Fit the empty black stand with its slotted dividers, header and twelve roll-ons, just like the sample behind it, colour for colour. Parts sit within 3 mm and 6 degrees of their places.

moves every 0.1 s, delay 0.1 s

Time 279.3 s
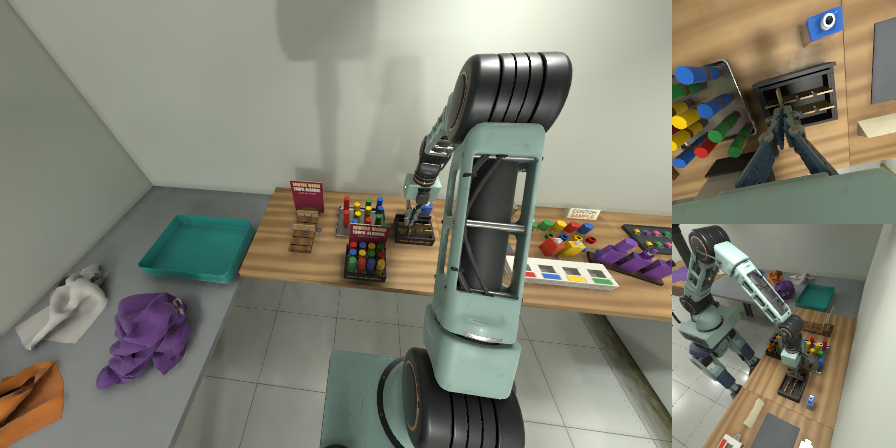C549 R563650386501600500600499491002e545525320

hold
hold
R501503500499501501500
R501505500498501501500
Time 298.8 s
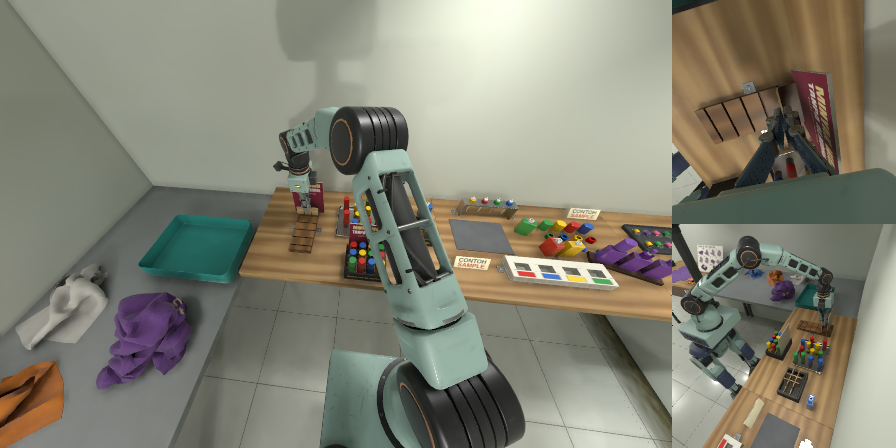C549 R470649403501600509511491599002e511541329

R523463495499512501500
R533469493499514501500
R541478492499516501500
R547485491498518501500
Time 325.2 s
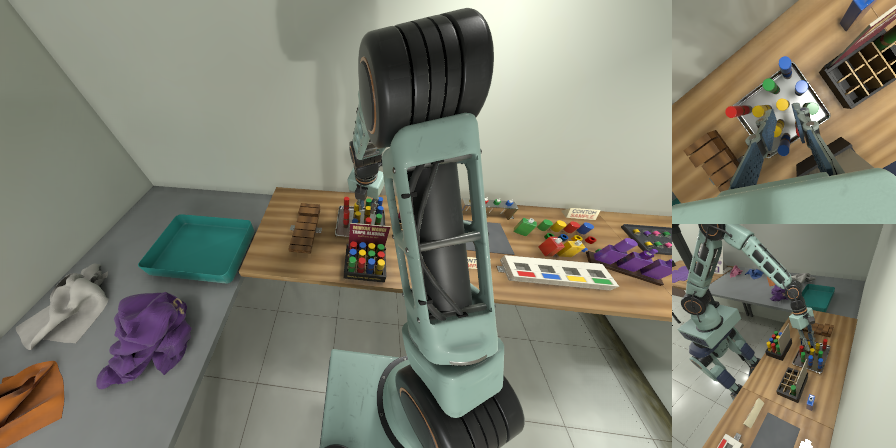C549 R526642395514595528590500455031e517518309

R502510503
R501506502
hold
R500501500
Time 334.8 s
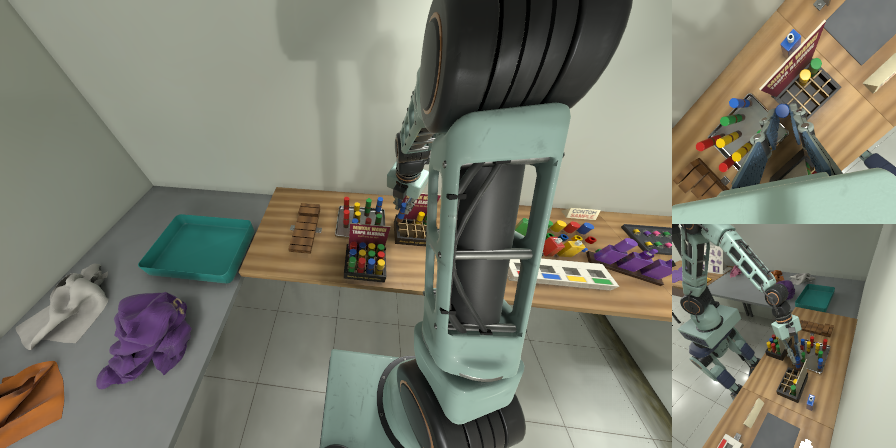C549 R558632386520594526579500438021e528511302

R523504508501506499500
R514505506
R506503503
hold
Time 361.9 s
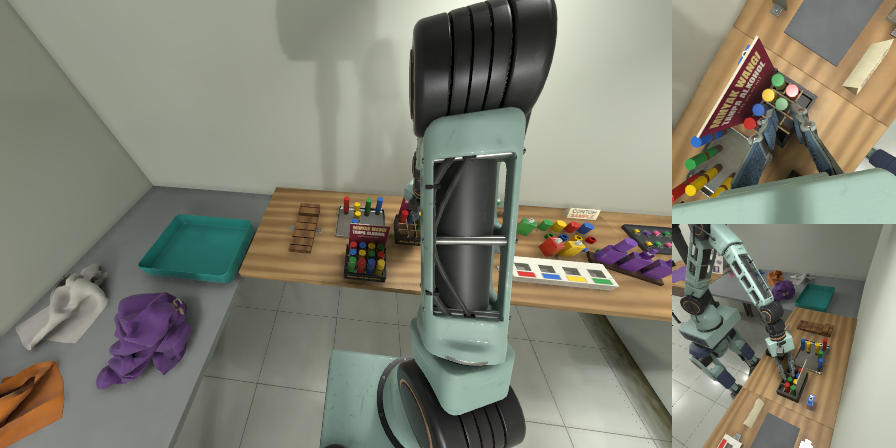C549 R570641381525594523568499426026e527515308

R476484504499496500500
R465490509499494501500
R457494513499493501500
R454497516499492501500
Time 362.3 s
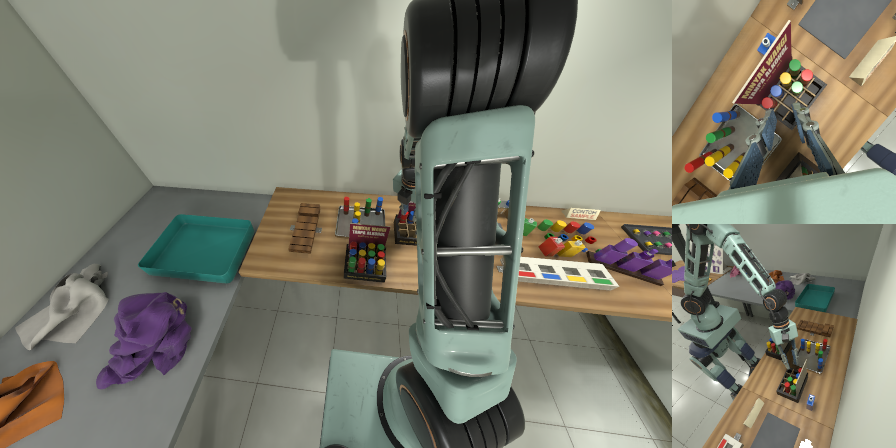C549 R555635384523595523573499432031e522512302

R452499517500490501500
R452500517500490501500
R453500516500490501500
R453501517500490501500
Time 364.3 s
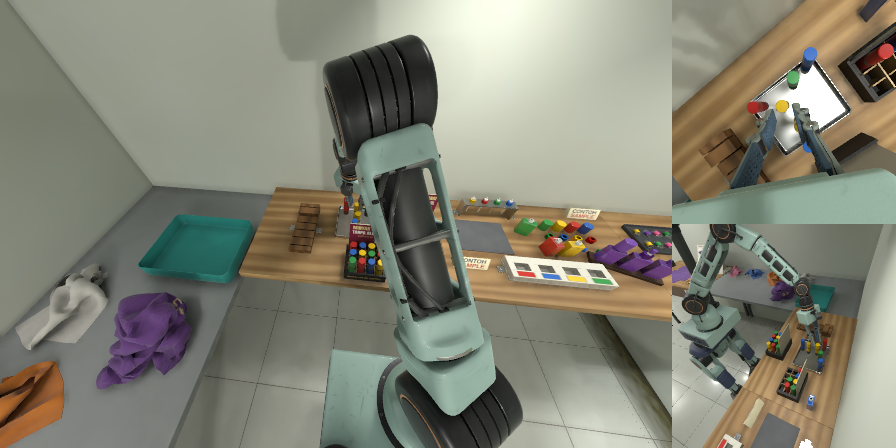C549 R516644400515595527589500454031e509523312

R501510502
R501506502
hold
hold
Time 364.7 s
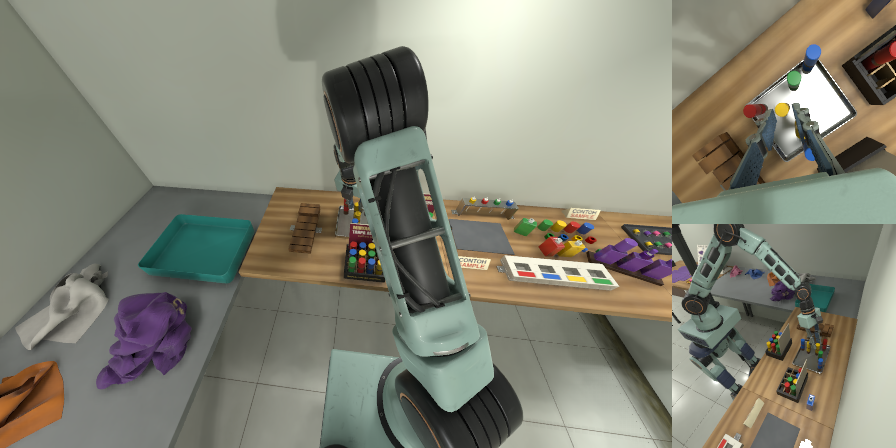C549 R516647401515595527589500454031e509524314

R500500500500499500484
hold
R500500500500500500500
hold
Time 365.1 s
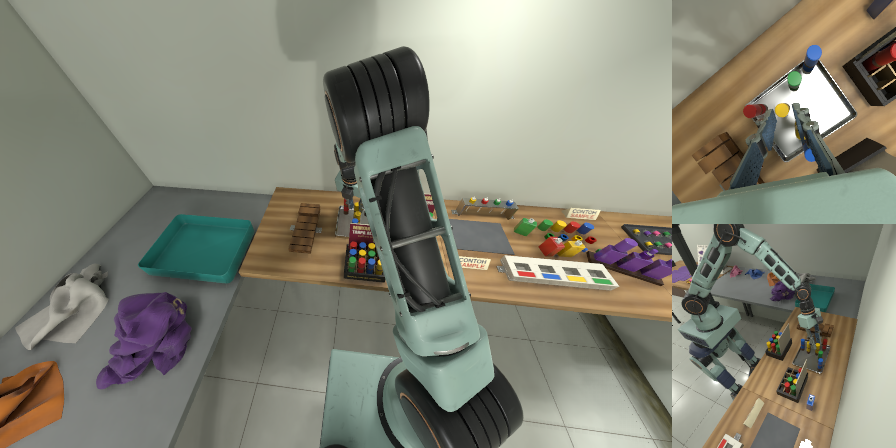C549 R516647401514595527589500454031e509525314

hold
hold
hold
hold
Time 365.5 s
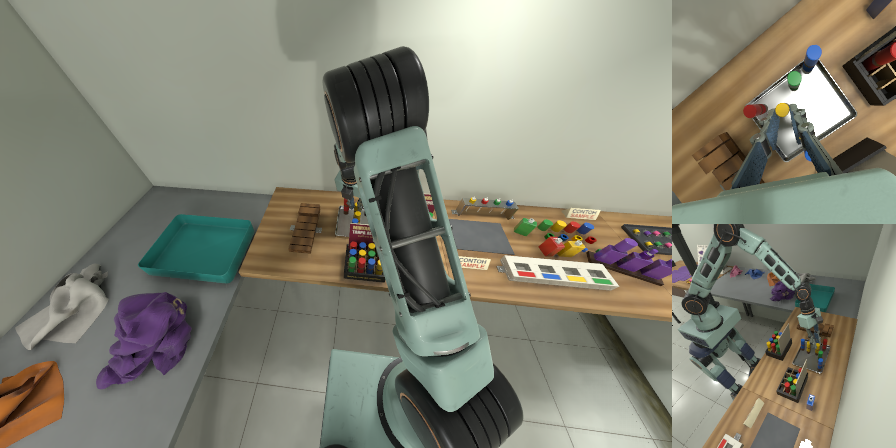C549 R516647401514595527589500454021e509525314

R500498500
R500492500
R501484499
R503475497500501500500
R506471494500503500500
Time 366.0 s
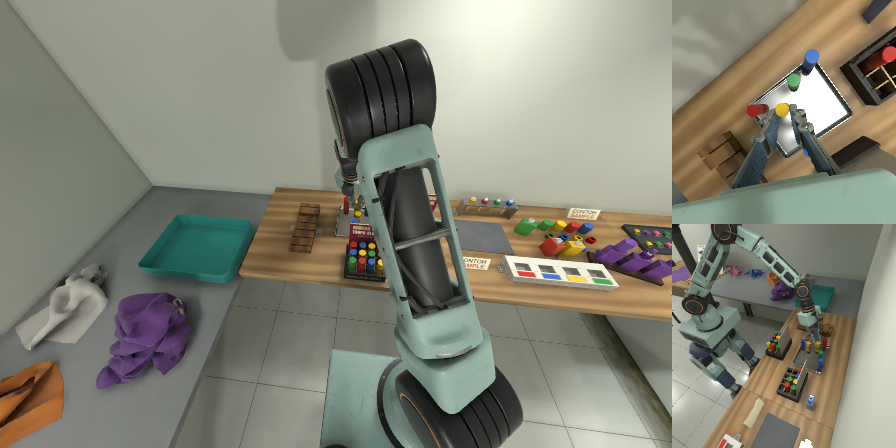C549 R517641400514595527589500454021e510521311

R512474488500504500500
R520482482500506500500
R529490475500508500500
R536496469500509500500
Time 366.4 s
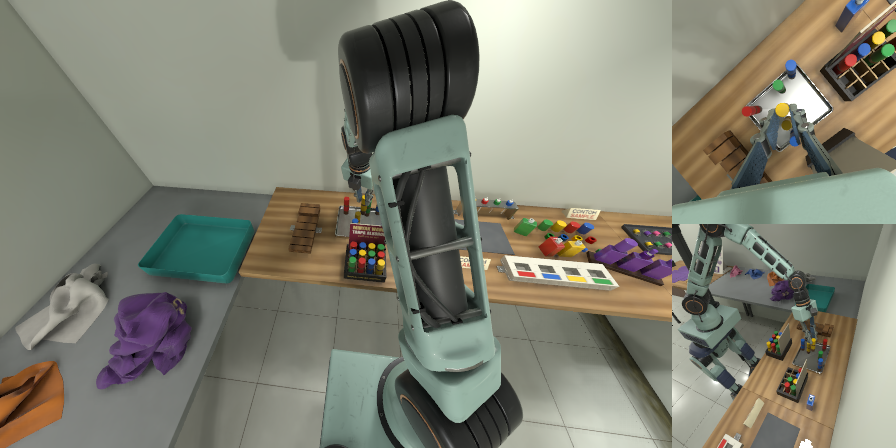C549 R525632393517595527584500446021e514514303

R542499470500510499500
R547500476500511499500
R550501484500511499500
R552501490500510499500
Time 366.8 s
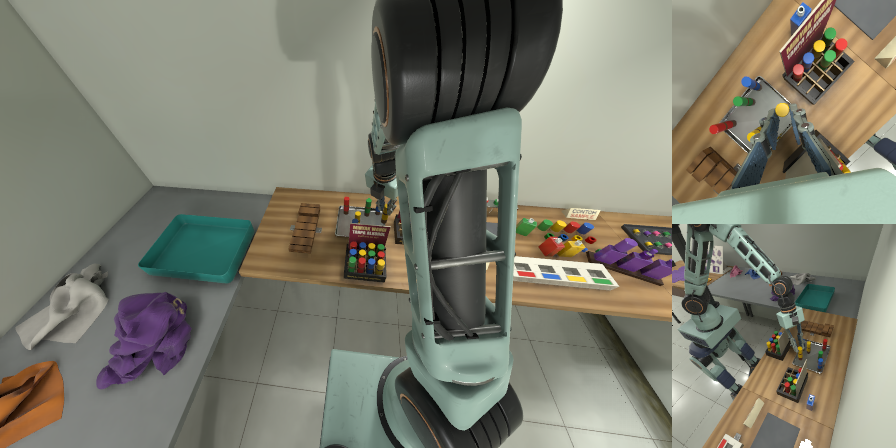C549 R545632383521595524575500434021e519510299

R548501494500508499500
R540502497500506499500
R529504500500504499500
R518505502
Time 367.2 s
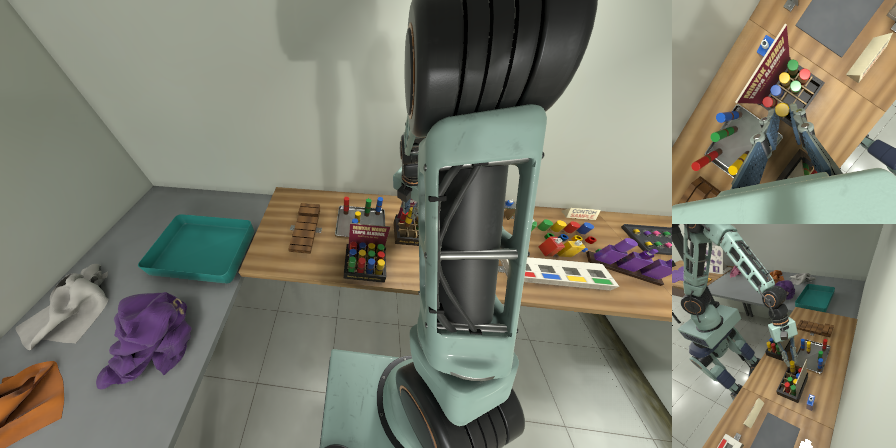C549 R561633382524595522569500427021e524511301

R507504502501501500500
R501501501
hold
hold
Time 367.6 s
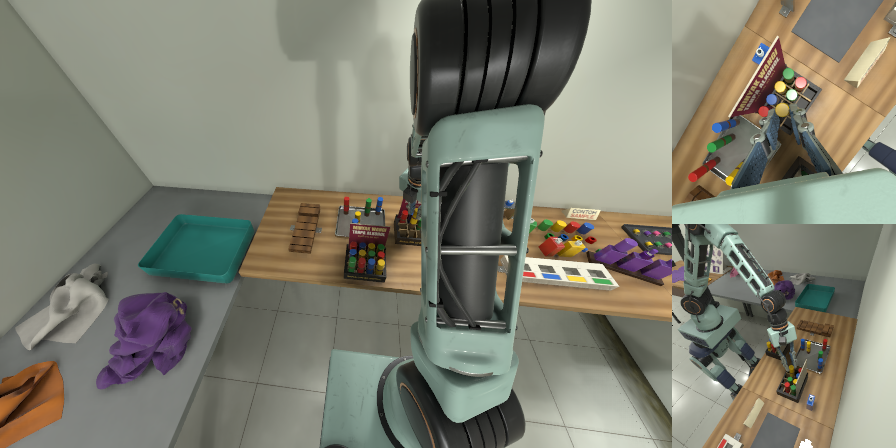C549 R564634382524594523568500426021e525512303

R501502501499500499500
R501505502
R500507502
R500508500
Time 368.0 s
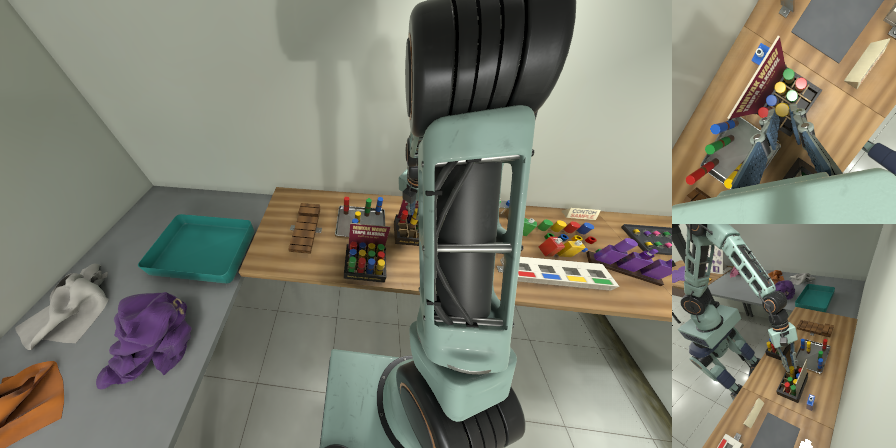C549 R564636383525594522568499426021e525513304

R500510499
R500512500
R500514500
R500515500
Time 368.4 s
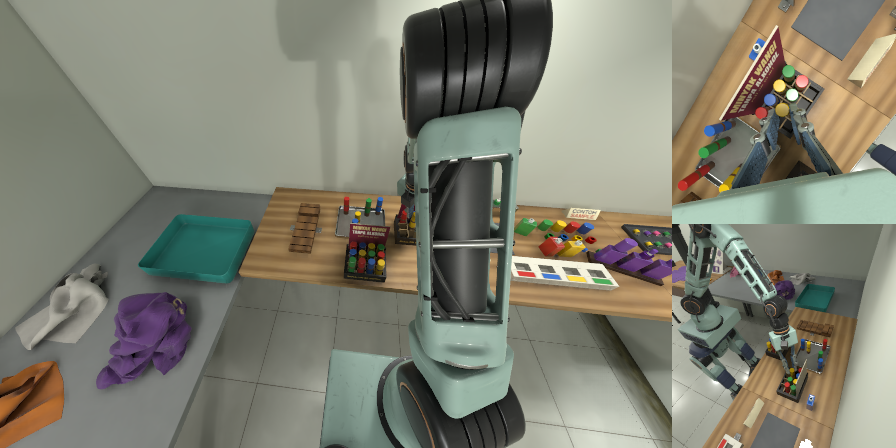C549 R564641383525594522568499426021e525515308

R500513500
R500511500
R500508500
R500505500
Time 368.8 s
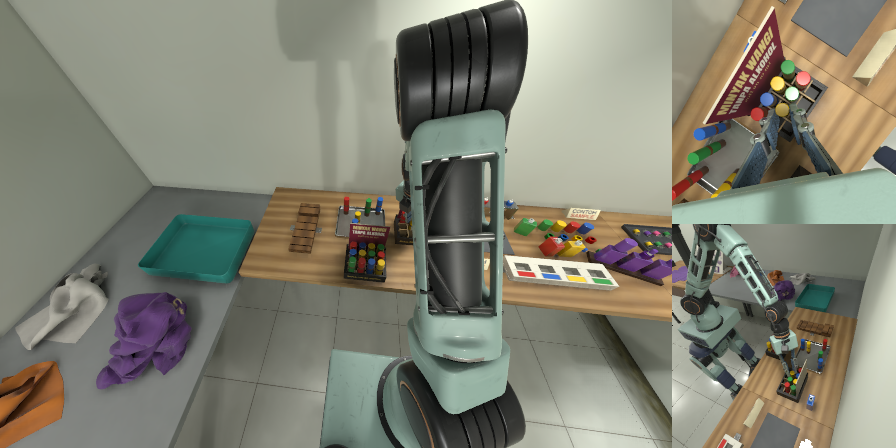C549 R564646383525594522568499426021e524517311

hold
hold
R500502500499500500510
R500502500499500500505
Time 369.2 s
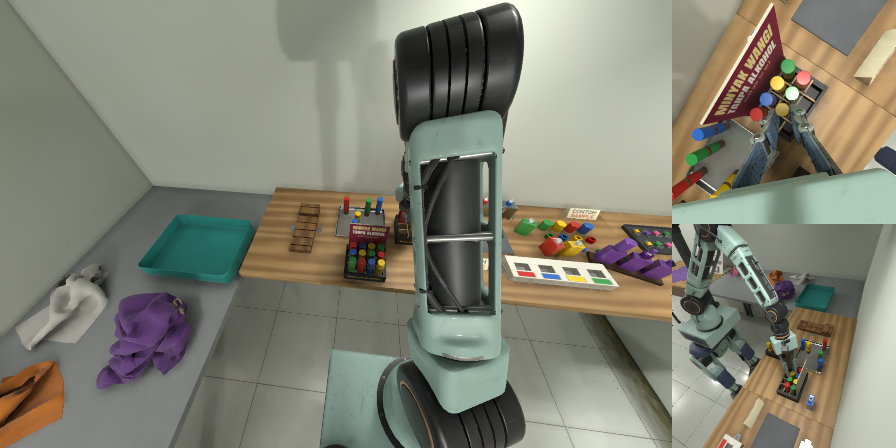C549 R565646383525594522568499426021e524517311

hold
hold
R499495499
R497489497
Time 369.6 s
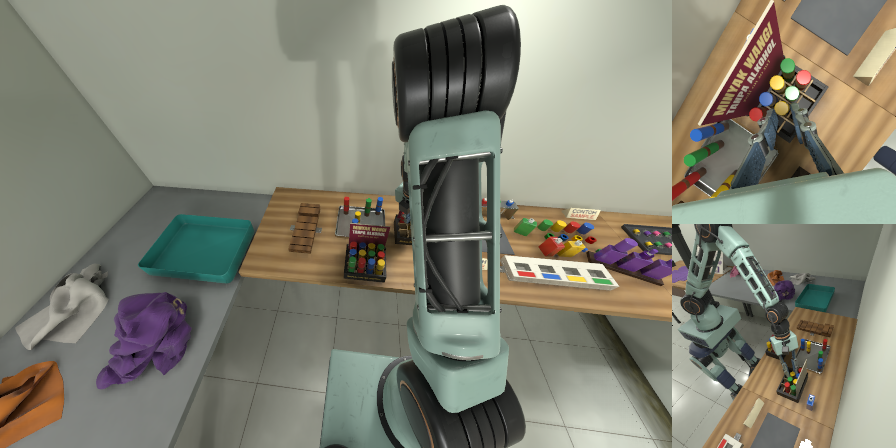C549 R564646383525594521568499426026e524517311

R495484497
R492482499
R488485505500501500505
R482489514500502500500
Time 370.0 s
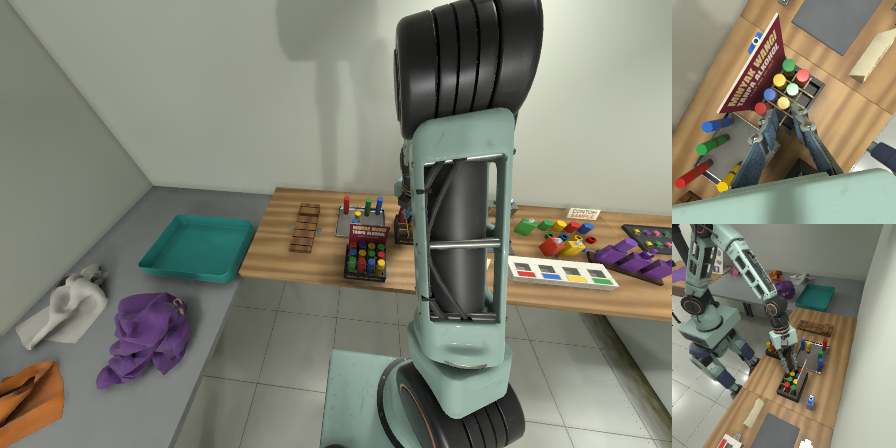C549 R561639383525594522567499426026e522514306

R475494523500504501500
R470498530500505501500
R467500535500505501500
R466500537500505501500
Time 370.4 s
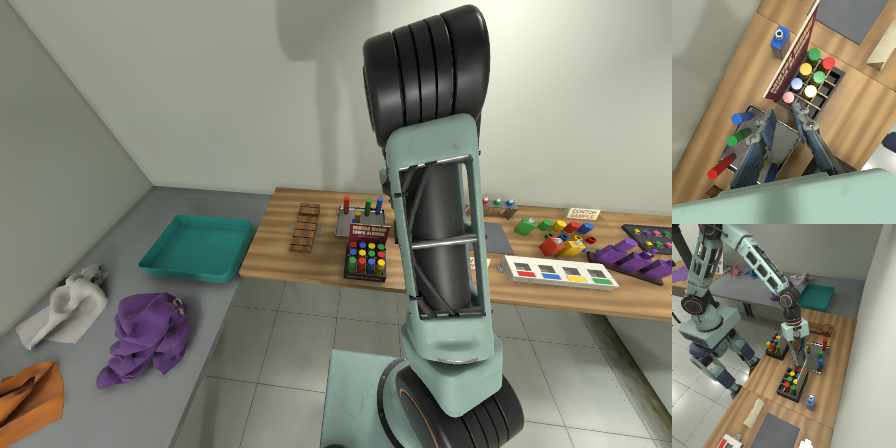C549 R551637393525595520563499422031e518517309

R469501534500505501500
R473502529500504501500
R481503521
R490505513501501500500
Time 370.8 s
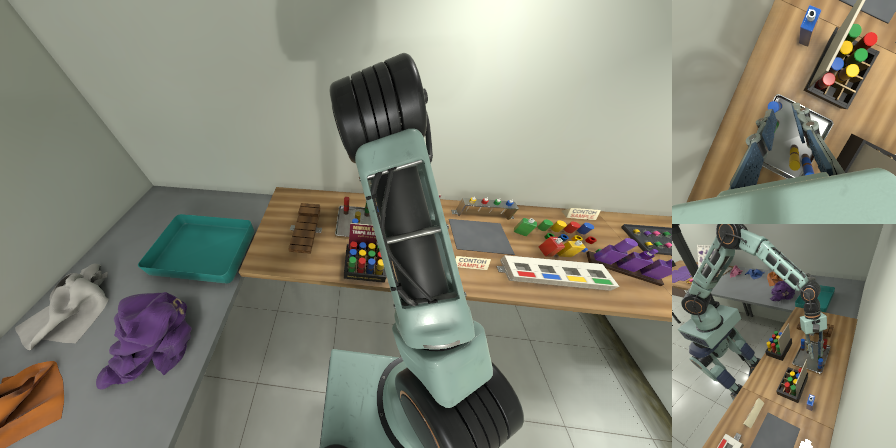C549 R537638407526595517558499418031e510528319

R496505507
hold
hold
hold
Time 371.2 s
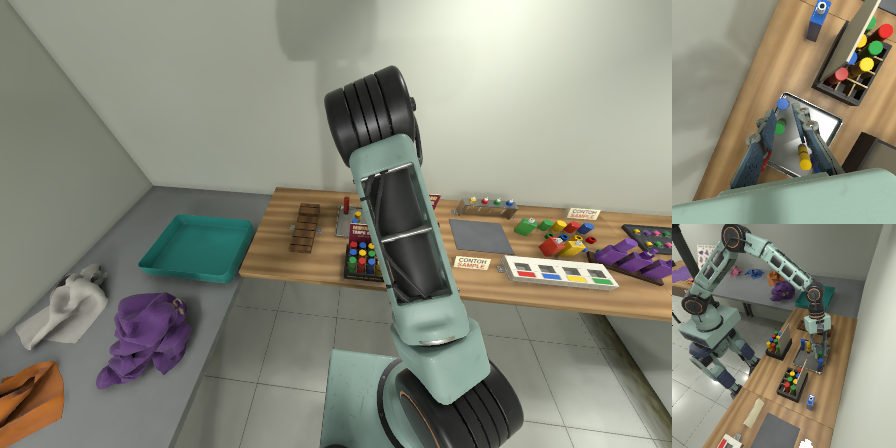C549 R536640409526595517557500418031e509530320

hold
R501507501
R503513502
R504516503
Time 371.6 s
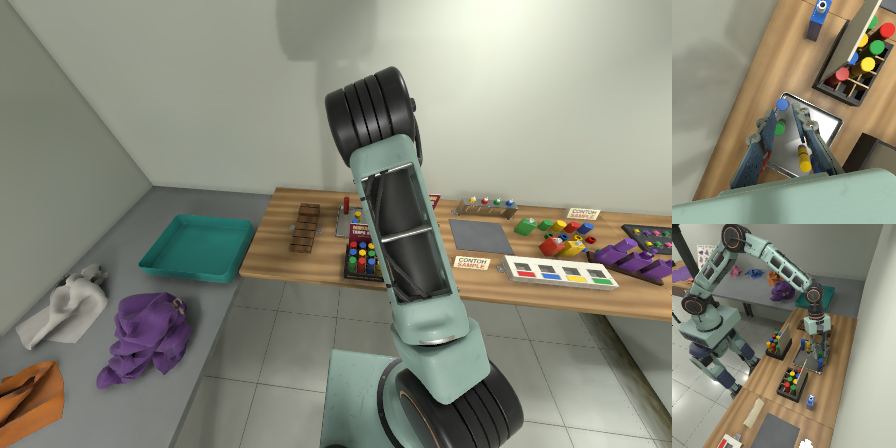C549 R536641409526595518557500418031e509531321

R504514503
R503510501
R502506501
hold
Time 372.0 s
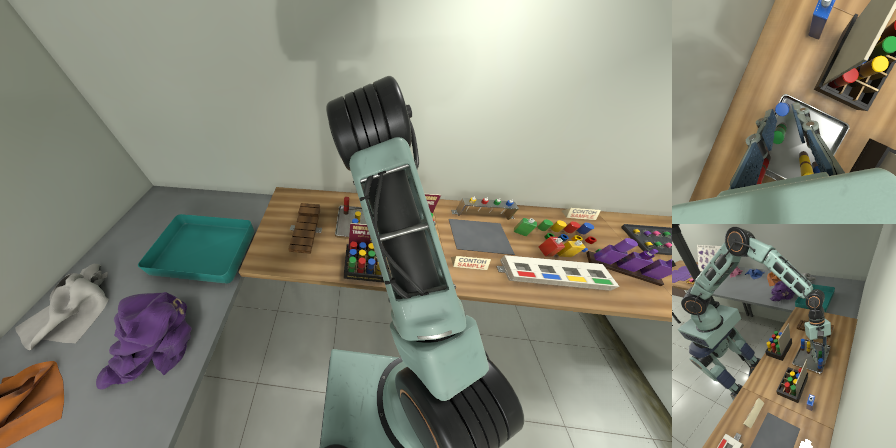C549 R538647410526595518557500418031e510534324

hold
R499500500500500500484
hold
R500500500
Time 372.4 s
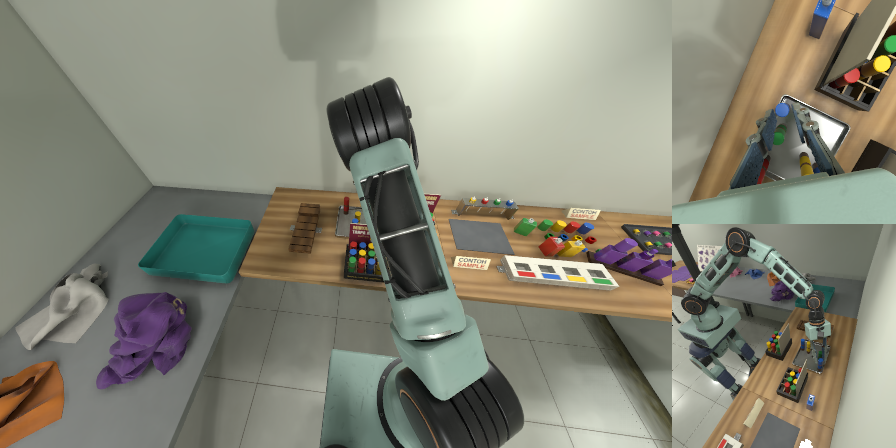C549 R538647410526595518557500418023e510534324

hold
hold
hold
R500498500
R500492500
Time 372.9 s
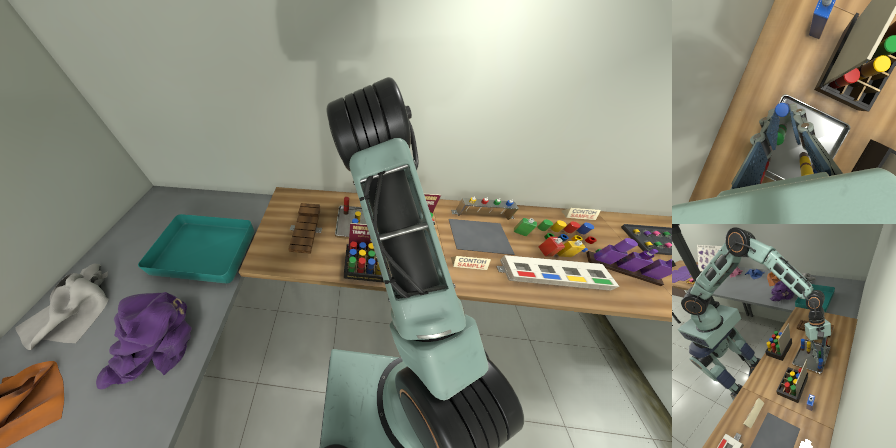C549 R538647410526595518557500418021e510534324

R500484499
R500475497
R501469493500499500500
R501474485500498500500
